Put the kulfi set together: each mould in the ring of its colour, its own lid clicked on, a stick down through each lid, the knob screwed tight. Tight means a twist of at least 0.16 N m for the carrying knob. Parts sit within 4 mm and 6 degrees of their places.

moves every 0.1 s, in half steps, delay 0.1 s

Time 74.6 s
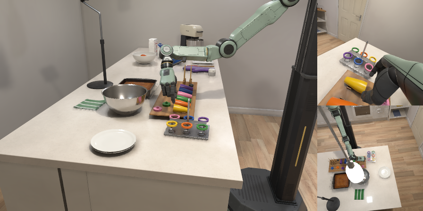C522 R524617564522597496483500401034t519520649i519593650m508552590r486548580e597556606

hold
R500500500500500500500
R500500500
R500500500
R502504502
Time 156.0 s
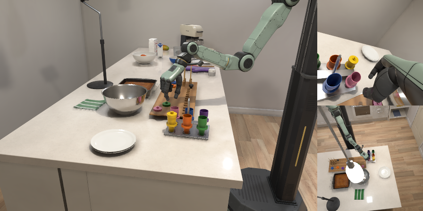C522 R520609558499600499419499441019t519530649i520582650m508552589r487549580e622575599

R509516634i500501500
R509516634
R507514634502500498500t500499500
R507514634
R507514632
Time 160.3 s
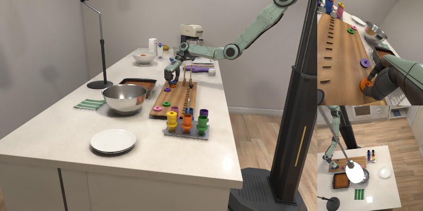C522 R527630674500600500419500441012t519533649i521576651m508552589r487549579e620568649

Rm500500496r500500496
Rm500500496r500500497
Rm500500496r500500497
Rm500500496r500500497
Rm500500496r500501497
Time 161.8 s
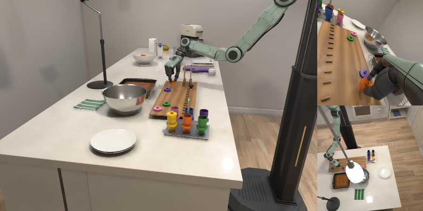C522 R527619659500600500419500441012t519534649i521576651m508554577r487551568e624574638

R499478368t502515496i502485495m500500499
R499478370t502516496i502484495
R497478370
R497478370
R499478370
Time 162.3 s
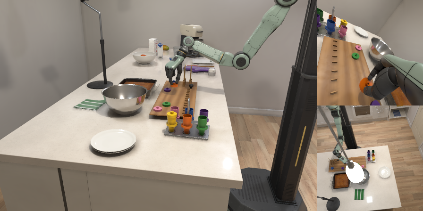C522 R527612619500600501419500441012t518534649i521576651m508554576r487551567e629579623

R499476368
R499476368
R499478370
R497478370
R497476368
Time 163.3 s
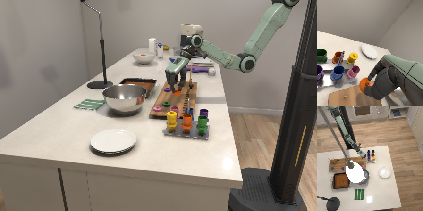C522 R526600550500600501419501441012t518534649i521576651m508554576r487551567e622574595

R499476370
R502482373
R511502393
R523524418
R536546453
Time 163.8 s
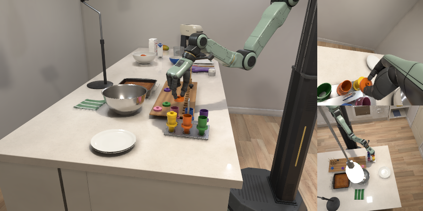C522 R527598517501600501419501441012t518534649i521576651m508554576r487551567e619568580

R541558481
R534552495
R520534502t502513497i502488497
R508518501t502509498i502491498
Ri501491498m500500501r500500501
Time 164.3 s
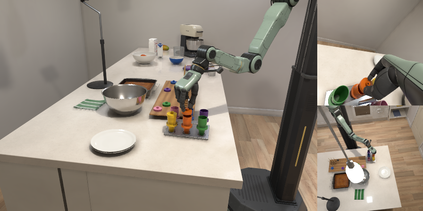C522 R535609512500600500419500441012t518534649i521576651m508554576r487551567e626573581

Rm500500502r500500502
hold
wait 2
R500500502
hold
hold
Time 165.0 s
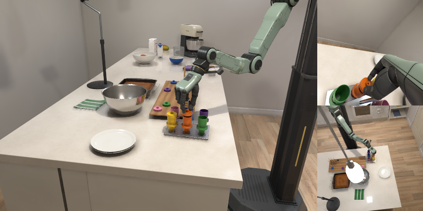C522 R535610512500600500419500441012t519534649i520576651m508554577r487551569e626573581

hold
R502500502
R502504502
R500510502498500498500
R500514502
R500516502
R500514502
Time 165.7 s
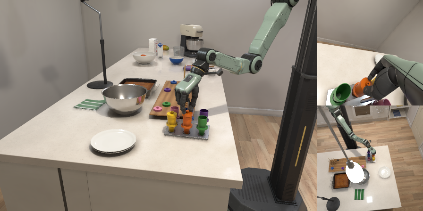C522 R536612513501600499419500441012t519534649i520576651m508554577r487551569e626573582

R500510500
R500508500
hold
Rt501511497i502490497
Rt501512497i502488497r500500499
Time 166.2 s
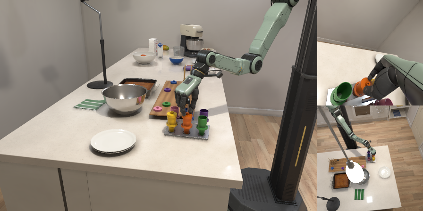C522 R536614513500600499419500441012t519534649i521576651m508554577r487551569e627573582

Rt501513496i502487496m500500499
Rt502515496i502485496
R502510500t502517496i502484495r500500499
R502518500m500500499
R502522502
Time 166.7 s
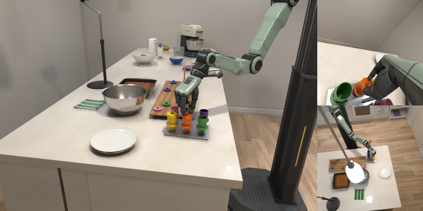C522 R536614513500600499419499441012t518534649i521576651m508554576r487551568e627573582

R500524502
R500524500
hold
R502512502
R502502502
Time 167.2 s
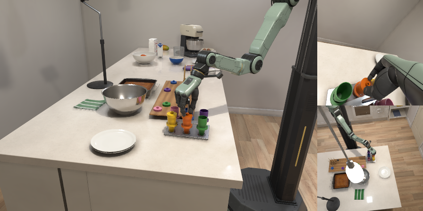C522 R536614513500600499419500441012t518534649i521576651m508554576r487551568e627573582

hold
R500502502
R502502502
hold
Rt502513497i502488497
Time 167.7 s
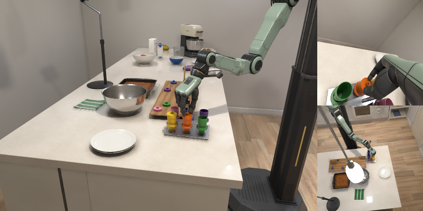C522 R536614513500600499419500441012t518534649i521576651m508554576r487551568e627574583

Rt502515496i502486496
R500500500t502516496i502485496
R500498500
Rt502512497i502489497m500500502r500499502
Rt501503498i500499498m500499505r500498507
Rt501496499i499505499m500497510r500497509
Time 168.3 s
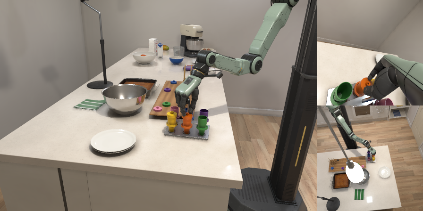C522 R536614513501600499419500441012t518534649i521577651m508553578r487550570e627574583

Rt501495499i499506499m500499510r500498508
Rt501495500i499506500r500500506
Rt501498500i500502500m500501504
hold
hold
hold
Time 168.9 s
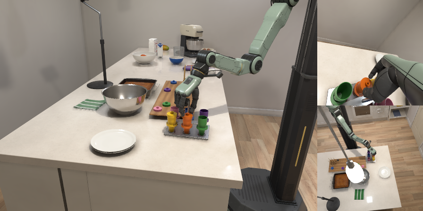C522 R536614513501600499419500441019t520530648i520583650m508552589r487549580e627573582

R500494500
R500486500
R500470502
R500454502
R498434502
R498422506500502500500
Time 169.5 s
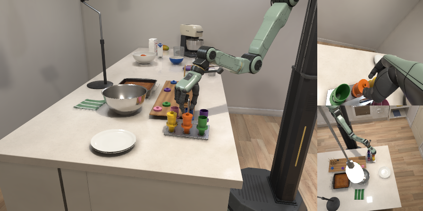C522 R536606513500600499419500441019t520530648i520583650m508552589r487549580e625572581

R494432523500506500500
R487452543502512500500
R478484570502518498500
R473514590500524498500
R470534603500528500500
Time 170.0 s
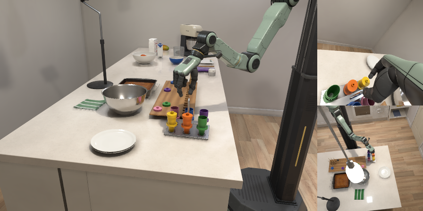C522 R532594525500600499413500450019t520530648i520583650m508552589r487549580e624573586

R471540607502528500500t500499500i500501500
R471544609502528500500
R469544607500528500500
R468546605502528500500
R470548605502528502500
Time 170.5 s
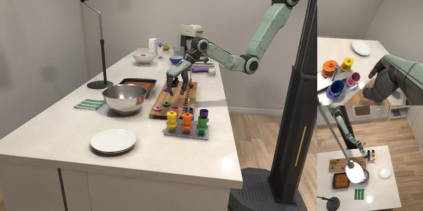C522 R524605554501600499403500475020t520529648i520584650m508552589r487549580e627578597

R472550603502528502500
R472550601502528500500
R473544592502526500500
R476538580502522502500
R484528555500516502500
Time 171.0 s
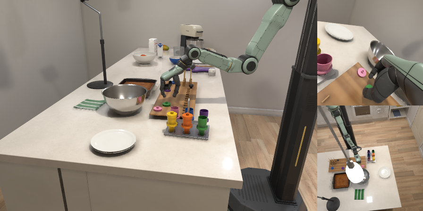C522 R516619583500600499400500502020t520529648i520584650m508552589r487549580e628579605

R491516533
R495506512502504502500
R498500502
hold
hold
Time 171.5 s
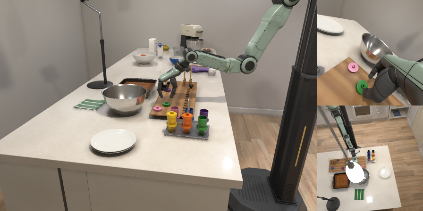C522 R514621588500600500400500507020t520529648i520584650m508552589r487549580e628579606

R502506500
R502514500
R500524500
R500530498
R500530500
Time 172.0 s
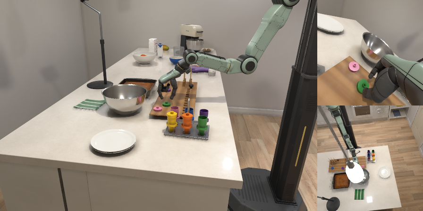C522 R514625588500600500400500507020t520529648i520584650m508552589r487549580e629580606

R500524500
R500516500500500500500
R502510500
hold
hold
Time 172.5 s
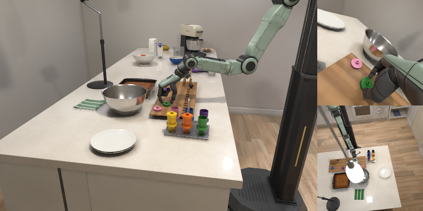C522 R514630587500600500400500507020t520529648i520584650m508552589r487549580e629580606

Rt500501500i500498500
Rt500504500i500495500
hold
Ri500495500
Rt500503500i501495500
Rt500503500i501495500
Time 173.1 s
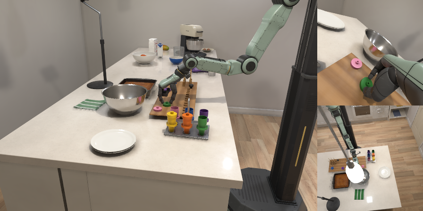C522 R514630587500600500400500507014t520533648i520579650m508552589r487549580e629580606

Rt500498500i501494500
Ri500494500
Ri500494500
Rt500505500i500497499r500500499
Rt500511498i501493497m500500497r500500497
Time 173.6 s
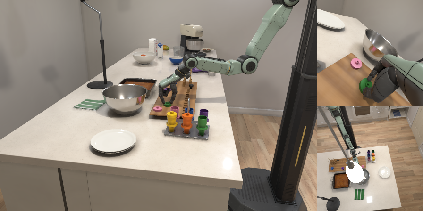C522 R514630587500600500400500507014t520530649i521572651m508552589r487549580e629580606

Rt501516497i502489496m500500496r500500496
Ri502488496
Rm500500496r500500497
Rm500500496r500500497
Rm500500496r500500497
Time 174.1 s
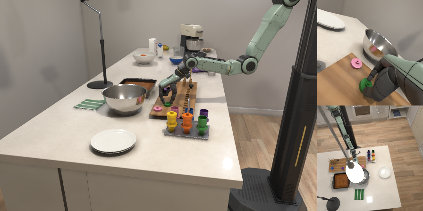C522 R515630587500600500400500507013t519531649i521574650m508553584r487549575e629580606

Rm500500496r500500497
Rm500500496r500501497
R498498500
R500494500m500501497r500501497
R500480500t501513497i502489497r500501497
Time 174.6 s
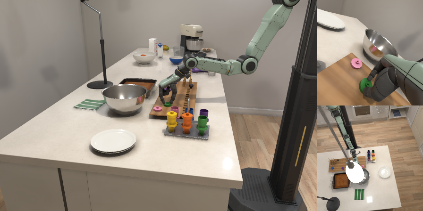C522 R514629587500600500400500507013t519531649i521574650m509553578r487550570e629580606

R502470496t501509498i501493498m500501498
R511462483500498500500t501507498i501494498m499500500
R523458466m500500501r500500501
R539460441500496498500t501508498
R552464420500494498500t501509499i501492498
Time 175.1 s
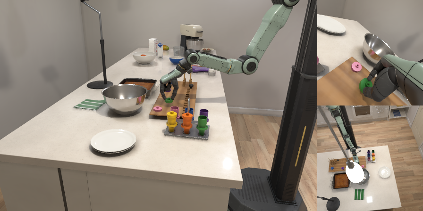C522 R518620582500600500400500506014t519531649i521574650m508554577r487551568e631581603

R559468409500494500500t501510498i501491497m500500499r500501499
R562468403500494500500t501512498i501489497
R566470400500492498500t501513497i502488496
R564470400500492498500t501514497i502487496
R564470400500492498500
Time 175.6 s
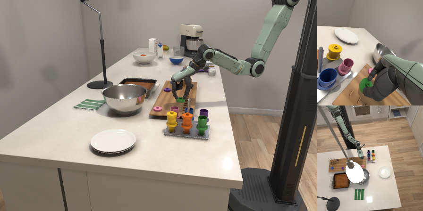C522 R535611556500600500400500499013t519532649i521574650m508554576r487552568e639582596

R564470400500492498500
R564468400500494498500
R562470401500494498500
R550482402498492498500
R532500403498494498500
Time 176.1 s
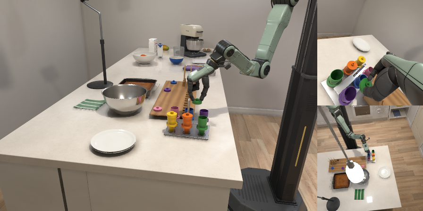C522 R552603529499600500400499493013t519532649i521574650m508554576r487552568e641581586

R511518413500496498500
R494528426500496500500
R488526449498496500500
R490518473
R495508490
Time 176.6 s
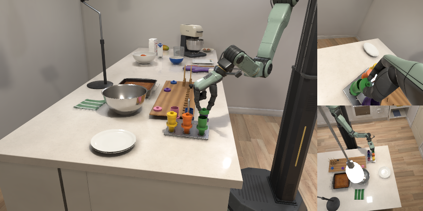C522 R553608509500600500401500489013t519532649i521574650m508554576r487552568e638577577

Rt501512497i502489497
Rt501508498i501492498
Rt501507498i501494498
R498502500m500500501r500499501
R498502500m500500502
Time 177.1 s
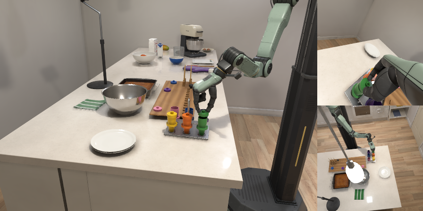C522 R553609509500600500401500489013t519532649i521575650m508554576r487552568e638577577

R500504500r500499502
R500508500
R500512500502500500500
R498514500
R498512498
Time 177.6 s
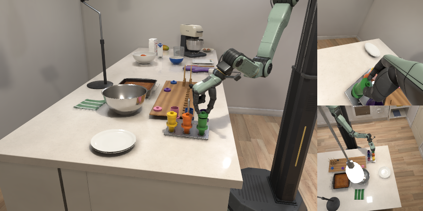C522 R553611509500600501401500489013t519532649i521575650m508554578r487550570e638577577

R500512500
R502512502
R500510502
R500506500
R500504500
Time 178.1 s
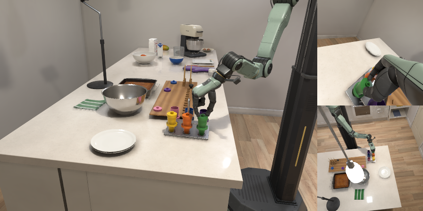C522 R552614509500600500401500489014t519532649i521575650m508554578r487550570e639577577

Rt501508498i501492498
Rt501509498i501491498m500500499r500501499
Rt501511498i501490497r500501498
R500506500t501513497i501488496m500500498
R500512500t501514497i502486496
R502518500i502487496
R502522500
R500524502
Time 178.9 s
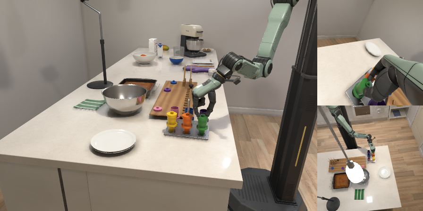C522 R552614509500600500401500489014t519531649i521574650m509554576r487551568e639577577

R500526502
R500524502
R502514502
R502504502
R500502500
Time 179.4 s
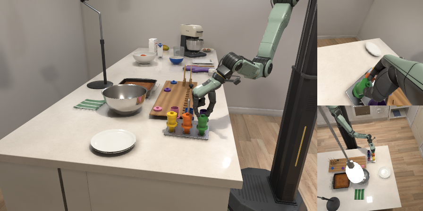C522 R552614509500600500401500489014t519531649i521574650m509554576r487551568e639577578

hold
R502502502
hold
hold
R500500500
R500498500
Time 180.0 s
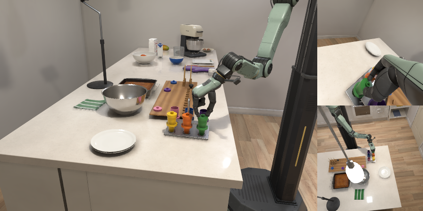C522 R552614509500600500401500489014t519531649i521574650m509554576r487551568e639577578

Rt501511498i501492498m500500502r500499502
Rt501504499i500501499m500500505r500498507
Rt500499500i499507500m499499512r500498509
Rt500498500i499508500m499499510
Rt500497500r500499506
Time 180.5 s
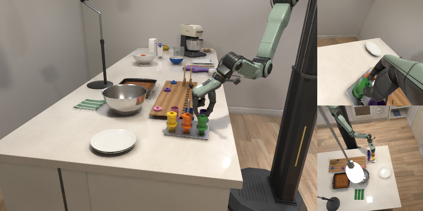C522 R552614509500600500401500489016t519531649i520581650m508552586r487549577e639577577

Ri500502500m500500503
hold
hold
hold
R500494500
R500486500
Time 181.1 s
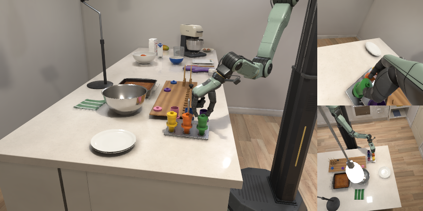C522 R552614509500600501401500489018t519530648i520583650m508552589r487548580e639577577

R492474501500502500500
R482464503500506500500
R456462508500512500500
R429466514500520500500
R401474520500530500500
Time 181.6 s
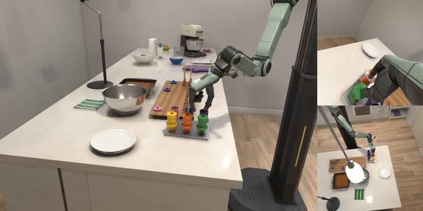C522 R546606510500600500400500496019t519530648i520583650m508552589r487548580e632572573

R386482525500536500500
R391492537500538500500
R404502554500538502500t500499500i499501500
R426516578500540502500
R446528597500542502500
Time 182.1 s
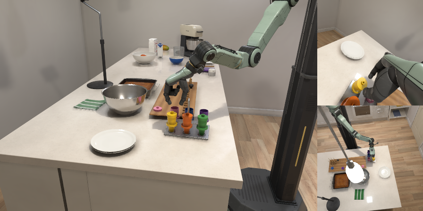C522 R518604521501600500405501530019t519530648i520583650m508552589r487548580e614558569

R459538610500542504500
R465542615500542502500
R465546617502542500500
R465542613502540502500
R470538605500538502500
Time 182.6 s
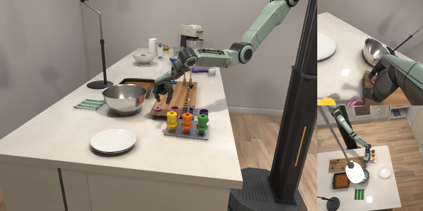C522 R506614551501600500424501565020t519529648i520584650m508552589r487548580e606557578

R475532590500532500500
R481522564502522500500
R489514537502514502500
R495506514
hold
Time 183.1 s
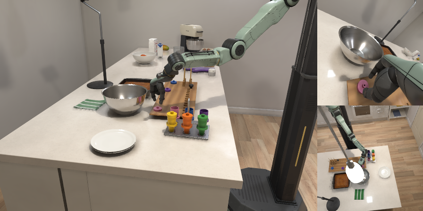C522 R501621570500600500441500581020t519529648i520584650m508552589r487548580e601553582

hold
hold
hold
R502506502
R502512502500502498500
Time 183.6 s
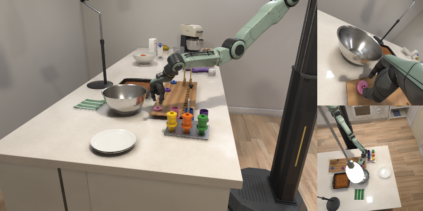C522 R501622570500600500441500580020t519529648i520584650m508552589r487548580e601553582

R502522500
R500528500
R502530502
R500522500
R500514500
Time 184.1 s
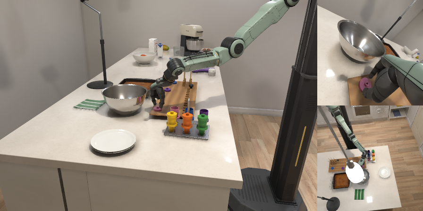C522 R502629570501600500441500581020t519529648i520584650m508552589r487548580e599551581

R500508500
hold
R500502500
Rt500501500i500498500
Rt500505500i500495500
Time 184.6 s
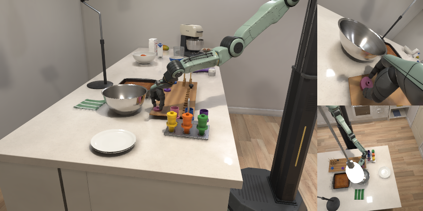C522 R501630570501600500441500581020t519529648i520583650m508552589r487548580e599550581

hold
Rt500504500i501494500
Rt500504500i501494500
Ri501494500
Rt500499500i501493500
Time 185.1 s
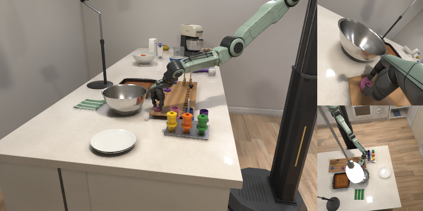C522 R501629570500600500441500581012t519534649i521577651m508552589r487548580e599550581

Rt500501500i500498500
Rt501506499i501494498m500500499r500500499
Rt501512497i501490496m500500496r500500496
Rt501515496i502487495
Ri502486496m500500496r500500496
